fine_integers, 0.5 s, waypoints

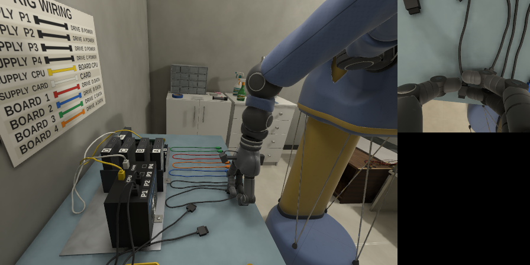R 366 -719 823, 6 -5 -100, -100 -5 -6, 3, tips 0 -15 158, 15 6 159, -15 15 161. Base. Camera 787 -902 1231, -91 9 -41, 7 100 7
36588,-71919,82306,-22698,21623,-1204,321,0,-1537,15841,1517,604,15893,-1517,1465,16079,0,0,0

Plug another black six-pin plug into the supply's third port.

36605,-72343,83733,-22699,21619,-1185,0,0,-822,15529,1517,266,15719,-1517,560,15689,2,-4,-1
